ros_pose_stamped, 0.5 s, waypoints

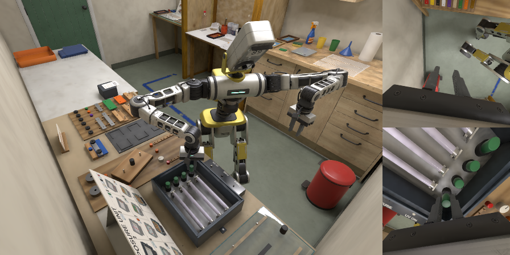R 355 -282 69, 0 0 -100, -19 -98 0, 19. L 323 231 203, 0 0 -100, -93 -37 0, 32. Base. Camera 1036 -410 888, -76 14 -64, 17 99 1
right_pose: {position: {x: 0.3549, y: -0.2821, z: 0.0686}, orientation: {x: 0.995, y: -0.096, z: 0.002, w: 0.001}}
right_gripper: {position: 0.0195}
left_pose: {position: {x: 0.3233, y: 0.2313, z: 0.2027}, orientation: {x: 0.827, y: -0.562, z: 0.002, w: 0.002}}
left_gripper: {position: 0.0325}
base: {forward: 0.0000, left: 0.0000, turn_left: 0.000}

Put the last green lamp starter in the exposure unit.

right_pose: {position: {x: 0.3547, y: -0.2835, z: 0.0621}, orientation: {x: 0.995, y: -0.096, z: 0.002, w: 0.001}}
right_gripper: {position: 0.0005}
left_pose: {position: {x: 0.3230, y: 0.2312, z: 0.2024}, orientation: {x: 0.827, y: -0.562, z: 0.002, w: 0.002}}
base: {forward: 0.0001, left: 0.0000, turn_left: 0.000}
